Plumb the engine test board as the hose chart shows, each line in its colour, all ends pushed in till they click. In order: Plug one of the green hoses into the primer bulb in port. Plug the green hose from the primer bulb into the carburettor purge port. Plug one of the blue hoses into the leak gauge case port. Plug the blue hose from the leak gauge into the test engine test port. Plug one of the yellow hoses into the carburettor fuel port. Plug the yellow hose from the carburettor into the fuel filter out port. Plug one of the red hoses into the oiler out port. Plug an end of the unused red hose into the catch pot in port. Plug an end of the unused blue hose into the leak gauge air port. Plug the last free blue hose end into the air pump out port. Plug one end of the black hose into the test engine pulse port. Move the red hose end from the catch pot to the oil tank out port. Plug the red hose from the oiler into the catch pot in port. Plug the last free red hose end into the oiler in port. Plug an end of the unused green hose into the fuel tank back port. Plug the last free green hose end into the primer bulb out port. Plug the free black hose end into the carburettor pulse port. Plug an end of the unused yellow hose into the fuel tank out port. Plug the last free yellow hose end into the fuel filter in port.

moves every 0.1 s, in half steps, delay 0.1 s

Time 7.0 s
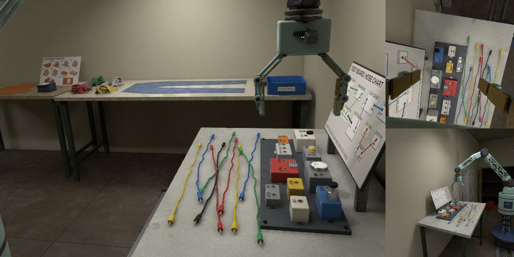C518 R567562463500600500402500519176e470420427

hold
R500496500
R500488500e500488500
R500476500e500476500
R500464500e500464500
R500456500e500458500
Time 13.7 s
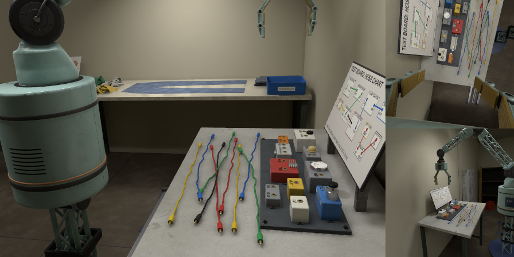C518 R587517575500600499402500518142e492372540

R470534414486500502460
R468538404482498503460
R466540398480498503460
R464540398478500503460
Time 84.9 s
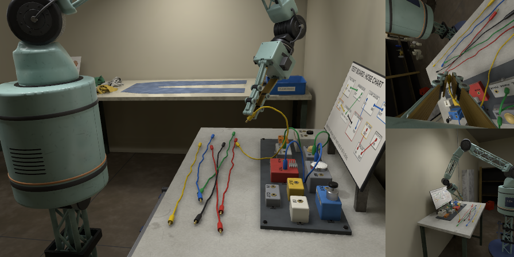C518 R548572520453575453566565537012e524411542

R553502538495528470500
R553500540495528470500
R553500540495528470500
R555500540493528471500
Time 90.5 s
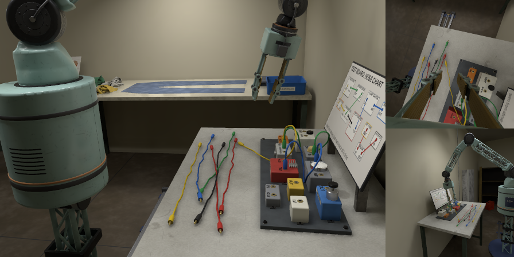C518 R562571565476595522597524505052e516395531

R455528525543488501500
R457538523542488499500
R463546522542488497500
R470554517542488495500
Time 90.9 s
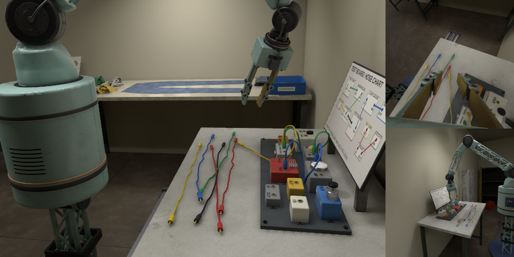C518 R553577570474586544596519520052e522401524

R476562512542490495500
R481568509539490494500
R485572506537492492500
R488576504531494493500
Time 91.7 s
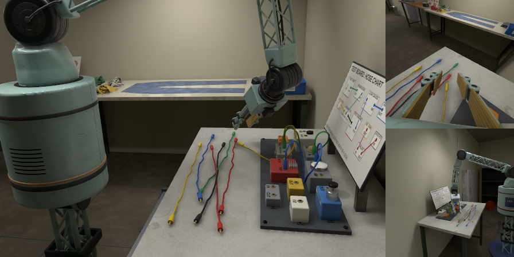C518 R546604574472565571593500536052e541436513

R496528503
R498514500
hold
hold
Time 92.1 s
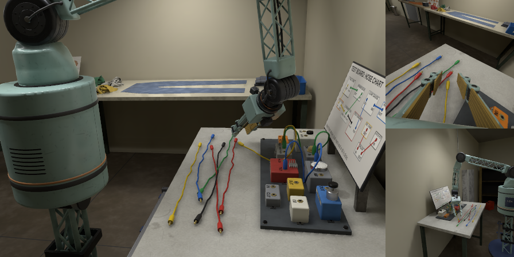C518 R546609575473565571594500535052e542439513

hold
hold
R500508500500500500470
R500516498
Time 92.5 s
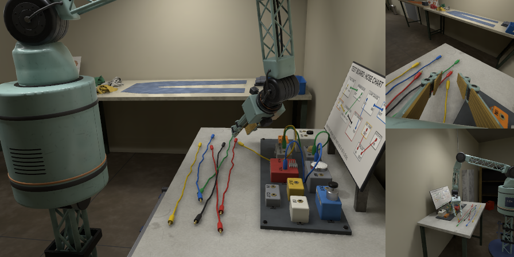C518 R546609575473565571594500535052e542439513

R501530494502500502500
R501538492
R501538494
R502530498
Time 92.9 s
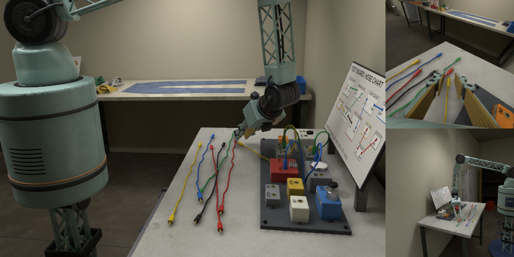C518 R546615574472564572593500536022e545447511

R500522498
R502516500
R500508500
hold
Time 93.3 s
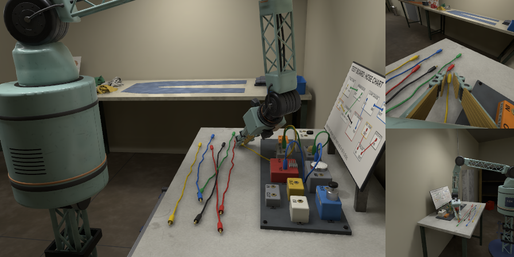C518 R546619573473564572594500535022e546450511

R500500500500502500478
hold
hold
hold
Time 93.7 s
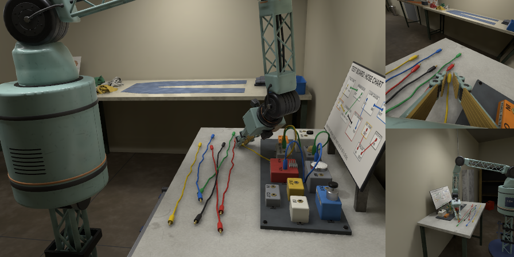C518 R546620573473564572594500535013e546450511

hold
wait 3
R500490500
R500478500
R500458500498500500500
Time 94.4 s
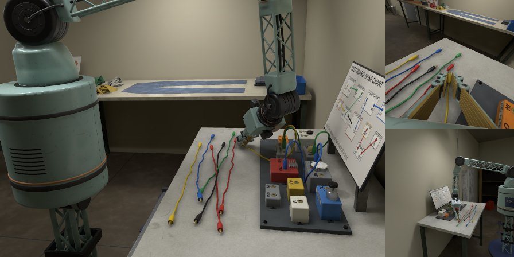C518 R546618573473564572594500534012e545448511

R500442500492498501500
R500424502482496501500
R499414506470494503500
R500412510462494504500
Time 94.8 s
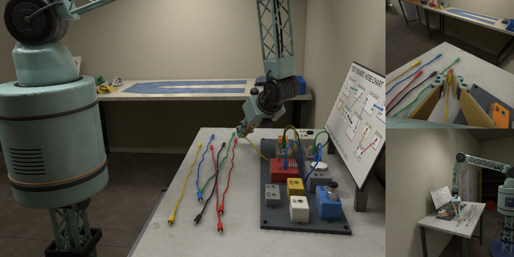C518 R546606573474569567594502534012e538429516

R502416512458494503500
R506420509458494501500
R509424507458494501500
R518432501457496499500
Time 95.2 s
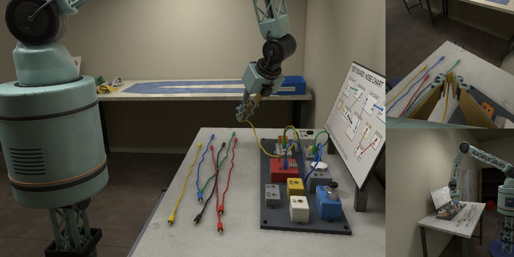C518 R547588575472584546593513534012e524406530

R530440497457496497500
R539450492457498495500
R547460488456498493500
R554472485456498491500
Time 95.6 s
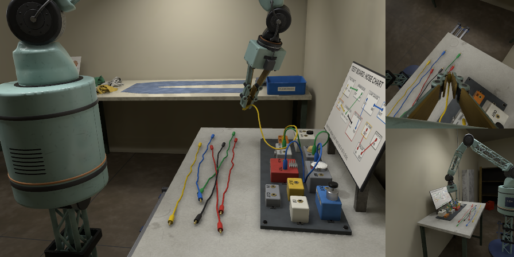C518 R553577574473594521593520531012e515396541

R558482485456498491500
R558492483457500487500
R558496483457500485500
R558496483457500483500
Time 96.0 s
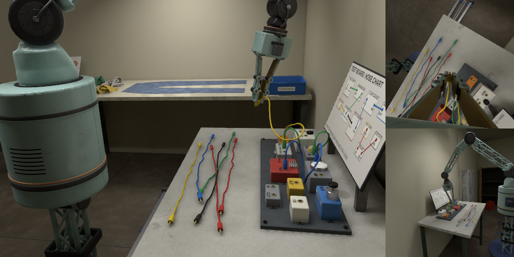C518 R564573570478597494594522525012e513399551

R560498482456498481500
R560508480458498478500
R558516481460500476500
R552532484460500476500
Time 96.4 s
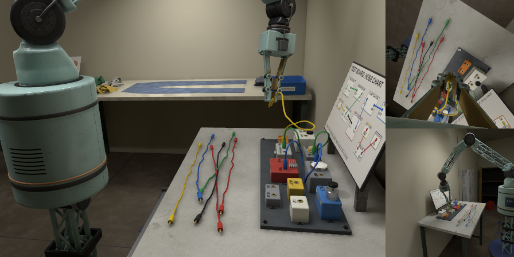C518 R576573566489594469597518519012e514407561

R544548487460498476500
R531566493461498474500
R520574497465498473500
R508578501472496476500
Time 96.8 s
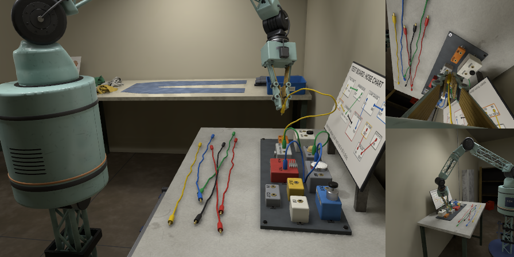C518 R584584564500585447599508514012e518423575

R503576504481496483500
R500568502
R500558502
R500546500
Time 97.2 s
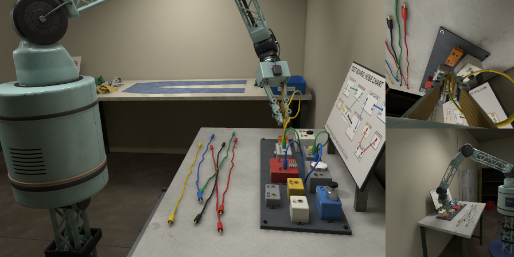C518 R584598564509577437599501514012e520437582

R500536500
R500528500
R498522500
R500520500
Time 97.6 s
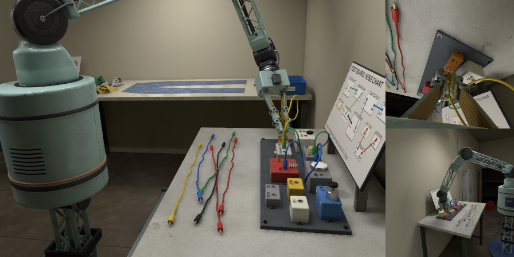C518 R584605564509577437599500515012e521442583

R500516500
R500512500
hold
hold
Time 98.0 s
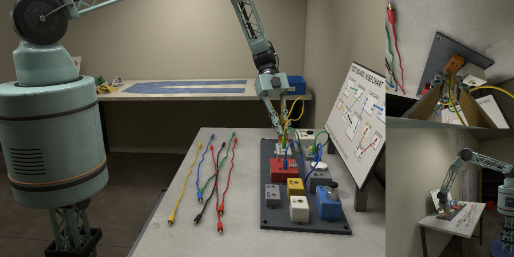C518 R584607564509577437599500515012e521443584

hold
hold
R500514500
R500522500
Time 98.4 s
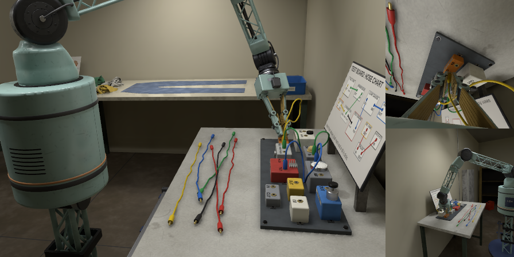C518 R584607564509577437599500515012e522443584

R500522500
hold
hold
hold
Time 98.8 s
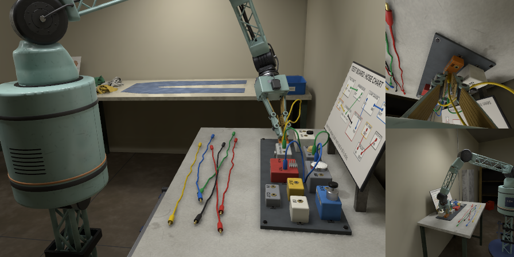C518 R584609564510576436599500515012e522445584

hold
R500506500
R500502500502500500510
hold
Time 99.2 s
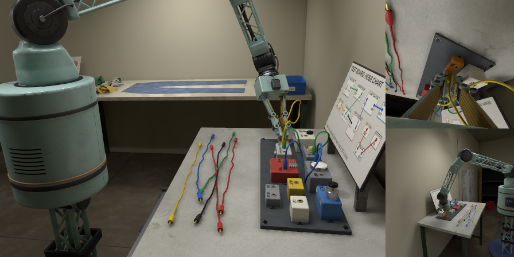C518 R584609564510577437599500515012e522445584

hold
hold
hold
hold
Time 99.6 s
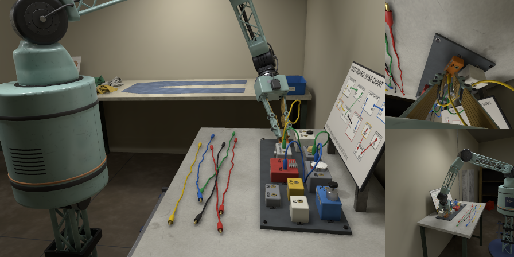C518 R584609564510577437599500515023e522445584

R500498500
R499492506
R498484512
R496468525
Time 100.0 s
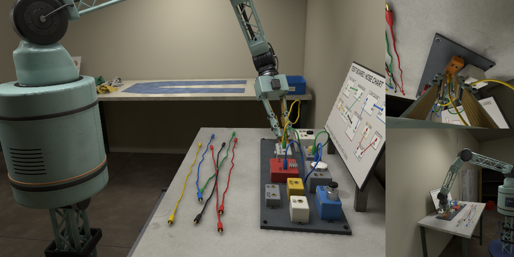C518 R584608565510577437599500515022e521443584

R495452535
R491432548
R490420554502500502500
R490408550507502507500
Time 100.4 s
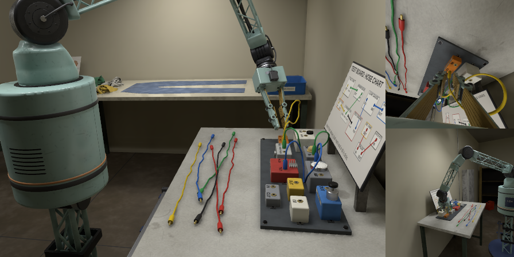C518 R583597573510577438599499515023e515434588

R490406536514506512500
R493418519525510516500
R495432507532510521508
R496444499536510523500
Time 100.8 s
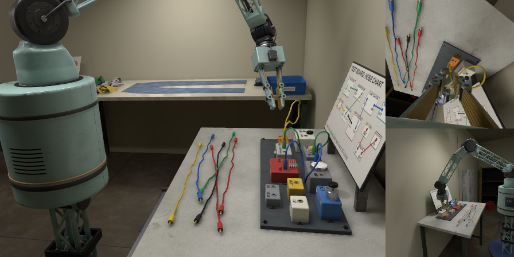C518 R581579580503585447599505513023e512418580

R494452499536510521514
R484458499537512518500
R476464500539512518506
R470476503541510516500
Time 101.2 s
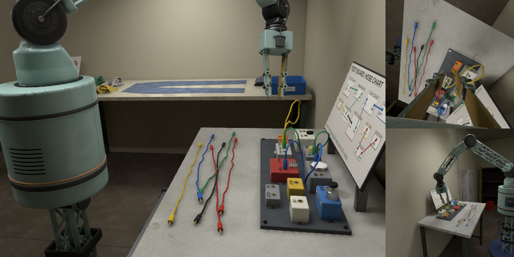C518 R578569580490595469599514509040e512406565

R464484506541510514506
R461494506541510514500
R462498506542510511503
R462506504542510509500
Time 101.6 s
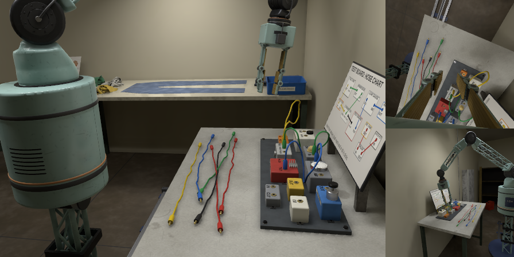C518 R571566581481598496598519508051e511397552

R462510504542512508500
R462512504544512507500
R462516504543512505500
R462518504543512501500
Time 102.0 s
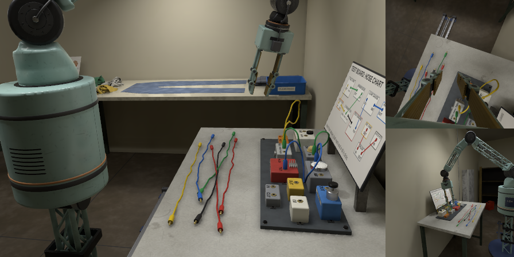C518 R563568583479595524598520507052e513394540

R462522504542512499500
R464524504540512500500
R468526503540514498500
R468530503540514496500
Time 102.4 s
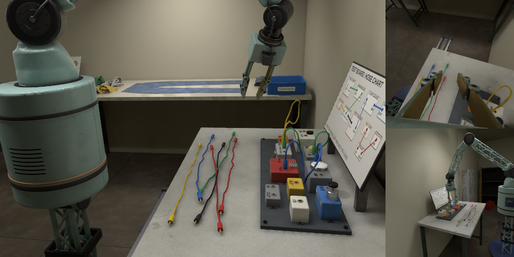C518 R555573584483585550598518504052e518397530

R470536501538514494500
R470540503537516492500
R470544503537516490500
R474550502537518488500
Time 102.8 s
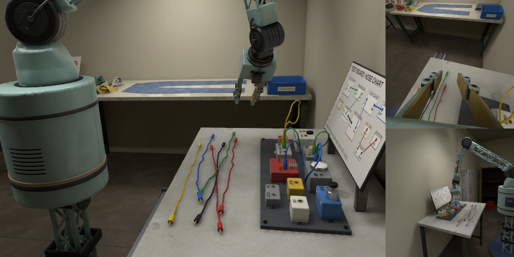C518 R549580585493571570599512498052e526407521

R478556501537518488500
R480560501534520486500
R482562499532518487500
R484568499526516488500
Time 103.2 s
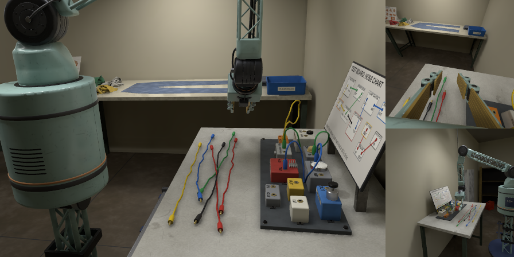C518 R545590586509553584599504487052e539431514

R486574498519514491500
R486570502511510494500
R488560502
R492544501
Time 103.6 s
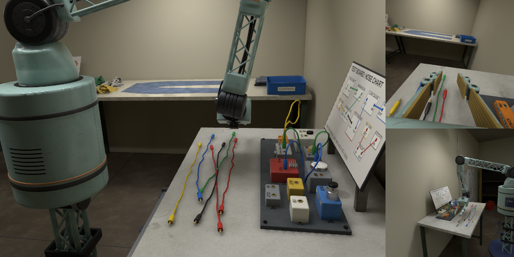C518 R542604586518542589598500480052e546453513

R494530501
R496516501500500500500
hold
hold
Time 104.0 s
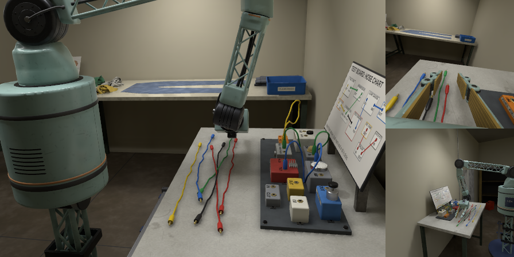C518 R541610587518542589598500480052e548459513

hold
hold
R498508498500502500466
R497516496
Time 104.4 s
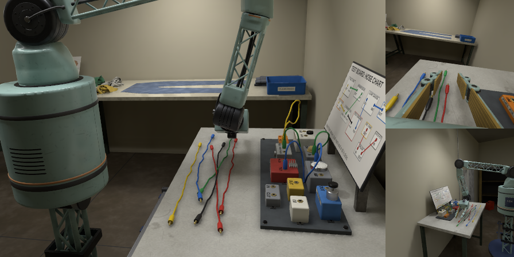C518 R541610587518542589598500480052e548459513

R497530494500504500500
R497538492
R495538495
R499530496500502500500
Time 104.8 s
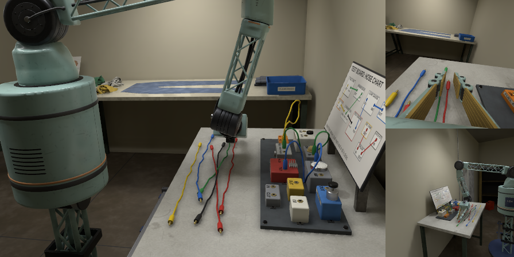C518 R540616585520542589598500478018e549466512

R500522498
R500516500
R500508500
hold
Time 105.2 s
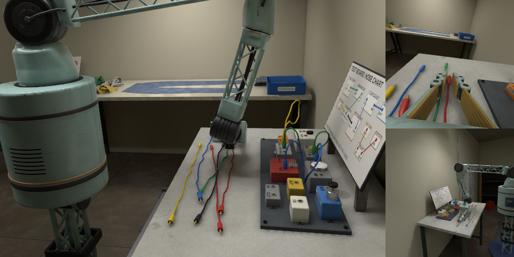C518 R540620585520542589597500477018e550470512

R500500500498500500482
hold
hold
hold
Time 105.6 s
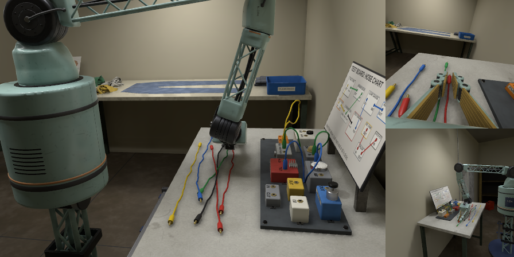C518 R540620585520542588597500477013e550470512

hold
hold
R500492500
R500478500
R500458498
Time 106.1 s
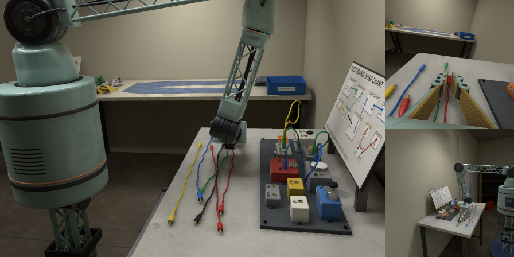C518 R540619585521542588597500477012e549468512

R501440496498498502500
R500424486493496509500
R500412472490494514500
R496410450485492519500
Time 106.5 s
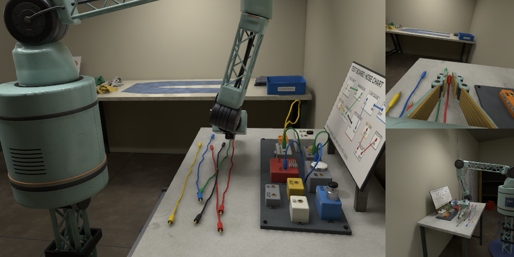C518 R540606583519546587597503477012e545448510

R495418428481490521500
R494432410477488522500
R492446398475488522500
R491456394471488523500
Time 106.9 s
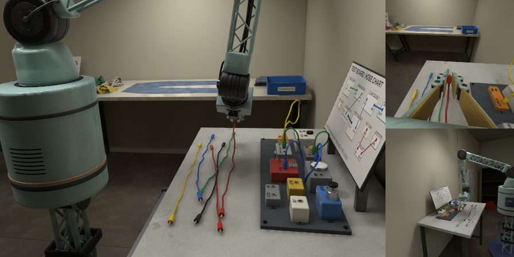C518 R538590568508558581597513481012e535421498

R489458392469490521500
R489456392465490520500
R491456392463490520500
R491458392460490518500
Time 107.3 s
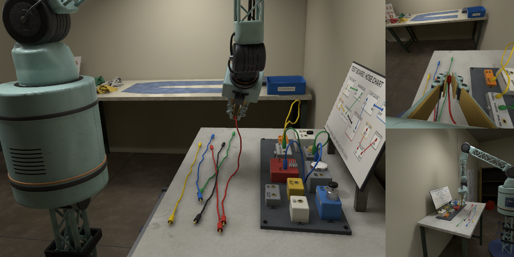C518 R536581546495573569596522483012e522400489

R491458390458492517500
R491458390456494515500
R493458390456494513500
R498464389455494511500
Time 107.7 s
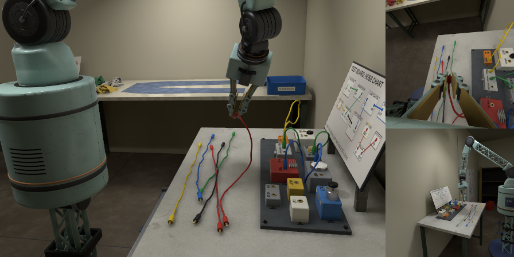C518 R534572524485586548594527479012e510385488

R502468388453494510500
R514474386453494508500
R526480386452496506500
R537488387454498505500
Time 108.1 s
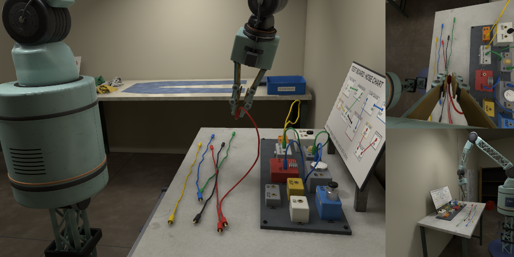C518 R534566501480595523593526474012e503377488

R545494390456498501500
R549498391455498499500
R547500391457498497500
R546514393459498494500
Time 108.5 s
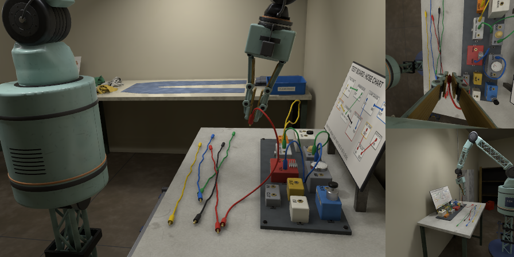C518 R543564479478598498593520468012e504379488

R545534400461498494500
R534566424462500492500
R525592452462500492500
R511604478466498491500
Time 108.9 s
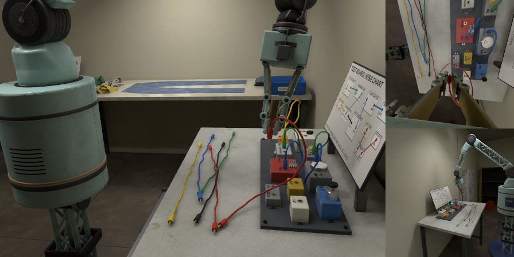C518 R550573460480595477592510463012e515390488

R507602495472496492500
R502588500483498493500
R500574502491498493500
R500558502
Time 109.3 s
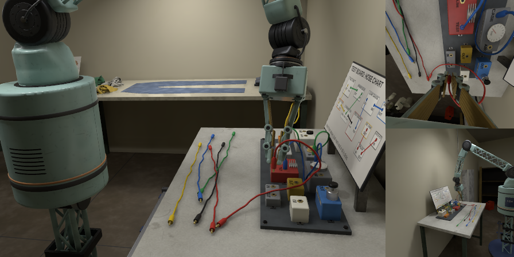C518 R551593459483591462593502463012e526406494

R500548500
R502540500
R500534500
R500528500
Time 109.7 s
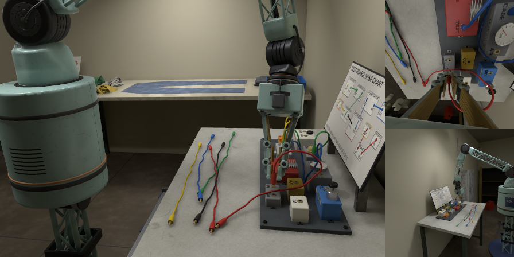C518 R551602459484591461593500463012e531413494

R500524500
R500520500
R500516500
hold
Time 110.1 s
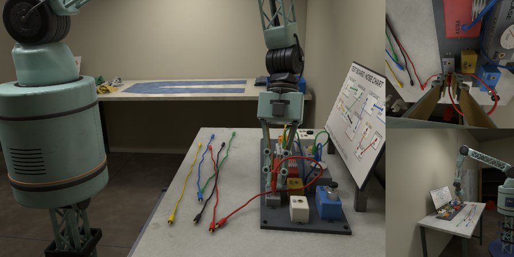C518 R551607459485591461593500464012e532417494

R498508500
hold
hold
hold
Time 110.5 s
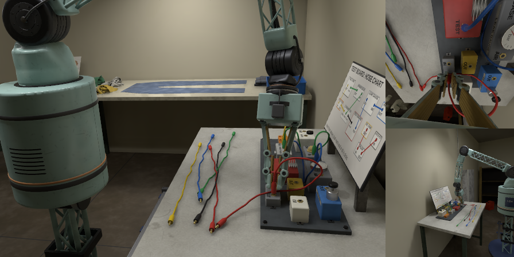C518 R551607459485591461593499464012e533417494

hold
R498514500
R498522500500500500500
hold
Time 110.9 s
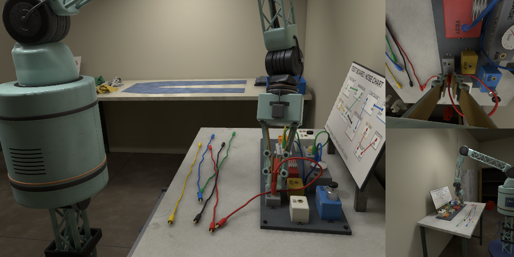C518 R551608459485591461593499464012e533418494

R498518500
hold
hold
R498504500
